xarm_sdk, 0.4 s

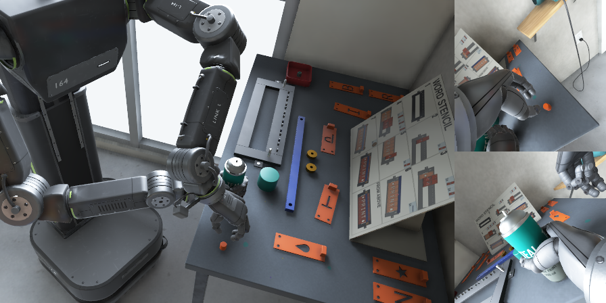R 520 130 62, 4 99 -15, 100 -4 0, 20, tips 13 22 103, 18 57 104, 4 53 105, -10 59 101, -23 69 91. L 601 -20 71, -1 0 -100, -91 -42 0, 21, tips 13 -22 104, 19 -56 105, 5 -56 105, -8 -34 55, -18 -33 50. Base. Camera 797 -401 776, -36 59 -73, 77 62 12
right.set_servo_cartesian([520.2, 129.8, 61.6, 179.1, -81.2, 88.7])
right.set_gripper_position(215)
right.move_thumb(13.3, 22.2, 102.6)
right.move_index(17.9, 57.2, 103.9)
right.move_middle(3.9, 53.1, 104.6)
right.move_ring(-9.6, 59.2, 101.0)
right.move_little(-23.1, 68.6, 90.9)
left.set_servo_cartesian([601.4, -19.8, 70.9, 179.7, 0.2, -64.9])
left.set_gripper_position(224)
left.move_thumb(12.5, -22.4, 104.1)
left.move_index(19.3, -56.4, 104.8)
left.move_middle(4.8, -56.2, 105.1)
left.move_ring(-8.4, -33.6, 55.3)
left.move_little(-17.9, -33.0, 50.0)
base.move(0.0, 0.0, 0.0)

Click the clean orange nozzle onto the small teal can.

right.set_servo_cartesian([520.2, 129.5, 59.9, 179.7, -81.1, 88.2])
right.set_gripper_position(56)
right.move_thumb(13.9, 49.2, 93.5)
right.move_index(17.5, 41.9, 99.7)
right.move_middle(3.9, 50.4, 103.6)
right.move_ring(-9.9, 53.9, 99.9)
right.move_little(-23.0, 65.3, 91.4)
left.set_servo_cartesian([601.3, -19.9, 53.5, 179.8, -0.1, -64.9])
left.set_gripper_position(225)
left.move_thumb(12.6, -22.3, 104.1)
left.move_index(19.3, -56.5, 105.3)
left.move_middle(4.1, -57.1, 105.2)
left.move_ring(-8.5, -33.8, 55.3)
left.move_little(-17.3, -33.3, 49.3)
base.move(0.0, 0.1, 0.0)
